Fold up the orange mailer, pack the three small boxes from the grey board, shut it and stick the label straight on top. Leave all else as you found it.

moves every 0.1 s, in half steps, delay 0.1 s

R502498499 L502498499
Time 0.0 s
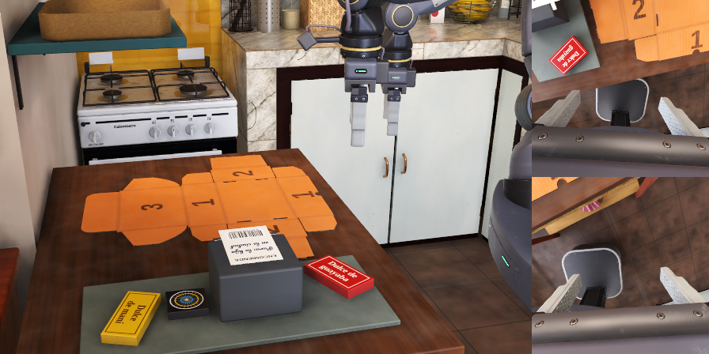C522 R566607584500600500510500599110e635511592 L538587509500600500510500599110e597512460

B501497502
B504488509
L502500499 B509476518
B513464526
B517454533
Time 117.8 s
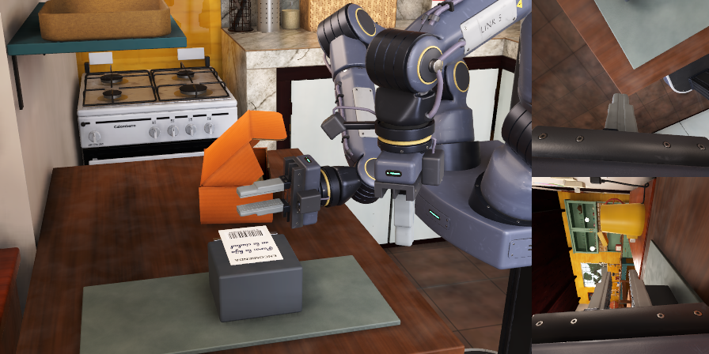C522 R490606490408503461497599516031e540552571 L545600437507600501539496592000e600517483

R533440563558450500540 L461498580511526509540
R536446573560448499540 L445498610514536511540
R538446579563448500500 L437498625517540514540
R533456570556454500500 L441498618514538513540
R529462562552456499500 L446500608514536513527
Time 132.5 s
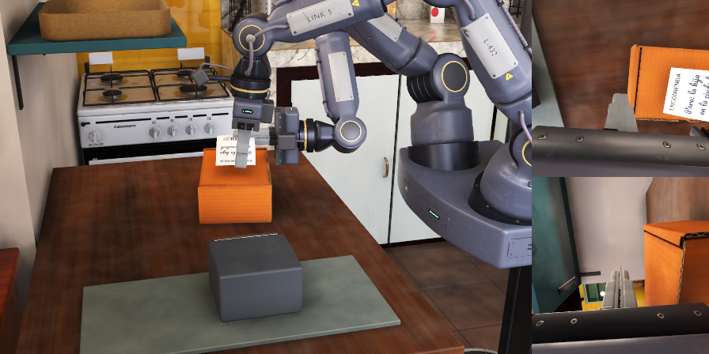C522 R484607569400500497500600500000e532539608 L488607527487599500498500600000e570522515

hold
L504498499
hold
hold
L501498498
L503498497
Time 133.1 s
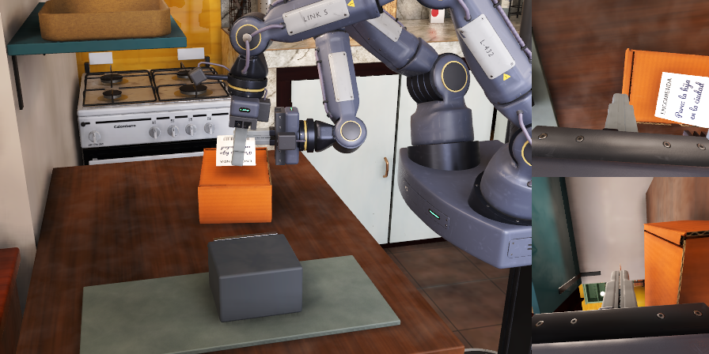C522 R484607568400500497500600500000e532539608 L487607528487599499497500600000e569523516

hold
hold
R502498499
hold
R502504499511500501500 L501502518
R502516499530500502500 L498506549
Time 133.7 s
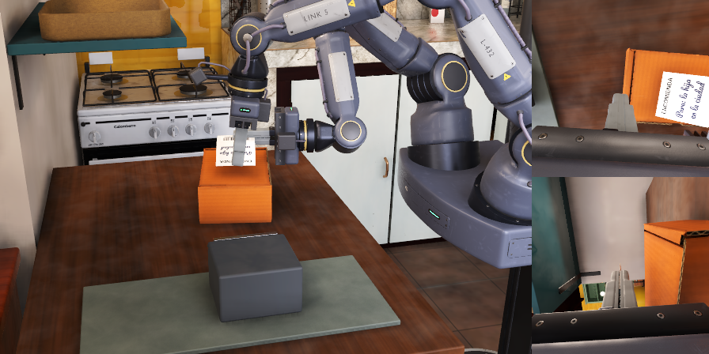C522 R484607568400500497500600500000e532539608 L487607528486599499497500600000e569523516

R502526501544500502500 L495514581e483514549
R502526501546500501500 L492528594
R502520501538500501500 L495538581
R502508499 L500542542
L502538514
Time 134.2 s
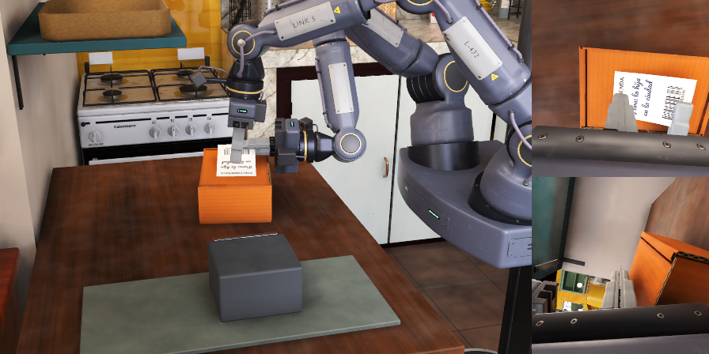C522 R484613568400500497499594534000e532542601 L485613547487599499497500600000e565527527

L502532501
R502498499500500500512 L502520499
L503510497
hold
hold
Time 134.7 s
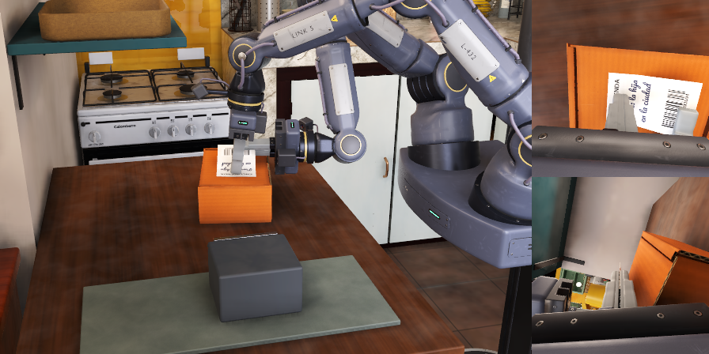C522 R484613568400499497498594534003e532542600 L486618548486599500497500600000e563529528

hold
hold
R502498501
R502494501
R502492506
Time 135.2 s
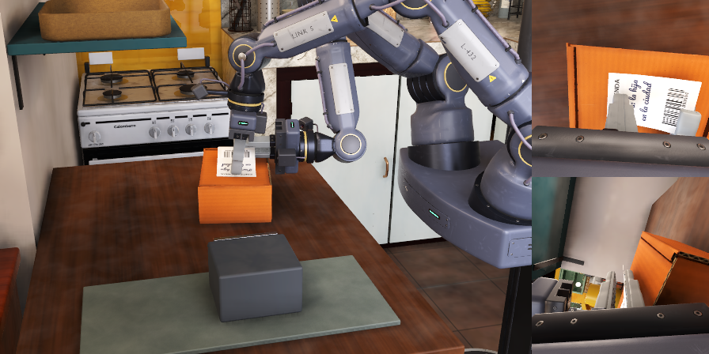C522 R484612568400500497499594534012e532542601 L486618548486599500497500600000e563529528

R501490512
R500490523
R501488531
R501488537 L501496504501500502528
R501486537 L502476514499500504500
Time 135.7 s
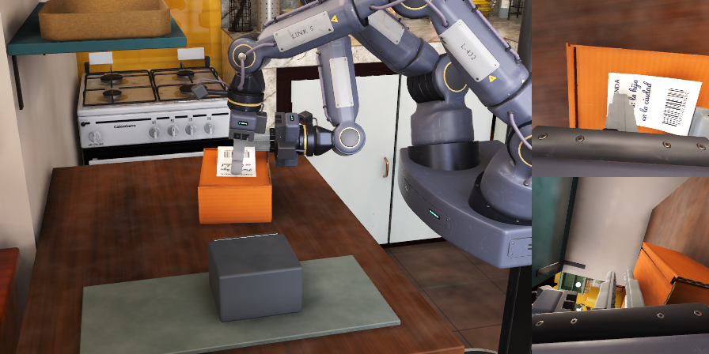C522 R484610574400500497499594534012e533539605 L486618548486599500497500600000e563529528

R502488541 L501462539499500517500
R505490546 L500466571499500538500
R507490560498500501518 L500490571499500540500
R509484581496500499500 L502518548499502525500
R510472591483500499500 L501532518
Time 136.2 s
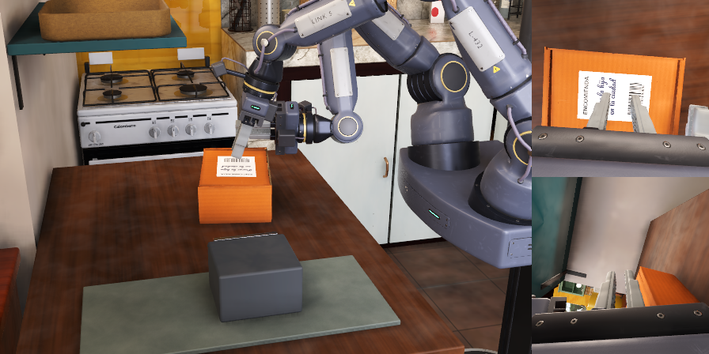C522 R484607587400500497499594533012e535535613 L485614561465593499497500600028e571523535

R515456585462500499500 L501532504501500502500
R518450570454500499500 L504520499
R516456554460500499500
R510470535475500499500 L507498494499500498503
R505486515 L508472485
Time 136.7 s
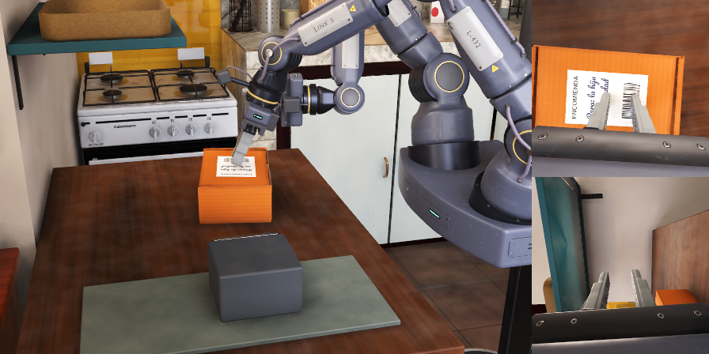C522 R487597607400500496500600503030e548524634 L485618562462592499497500600028e571524538

R502494501498502501500 L517446458
L531434416501500498500
L544440387501500496500
L547440376
L543444385499500496500
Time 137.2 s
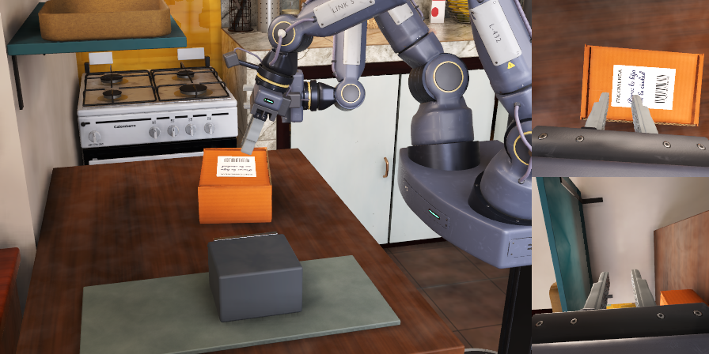C522 R488596607400500497500600500030e551523636 L492605544464593499497500600031e579517526

L538452397
L529466427
L515484466499500498500
hold
hold
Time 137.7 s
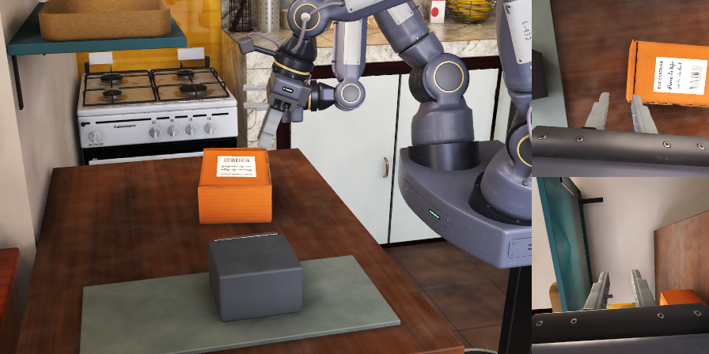C522 R488596607400500497500600500030e550523636 L499596525466594499497500600031e591511512

hold
L502498499
hold
L502498499
hold
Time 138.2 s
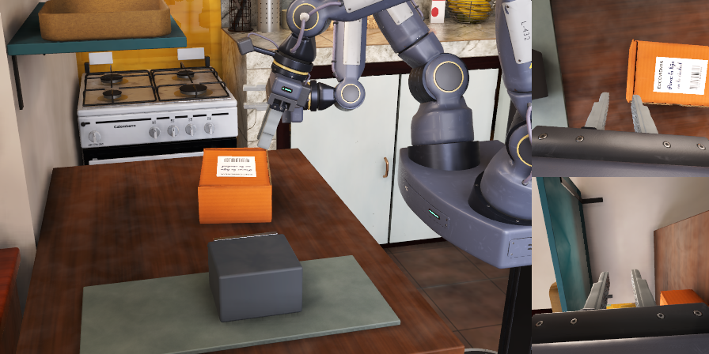C522 R488596607400500497500600500030e550523636 L499596525466594499497500600031e590511512

hold
hold
hold
hold
hold
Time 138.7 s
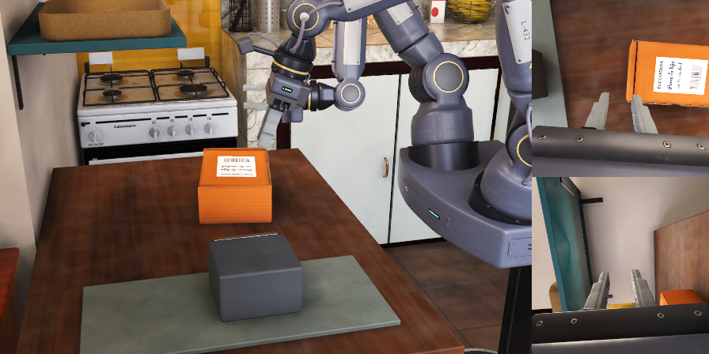C522 R488596607400500497500600500030e550523636 L499596525466594499497500600031e590511512

done
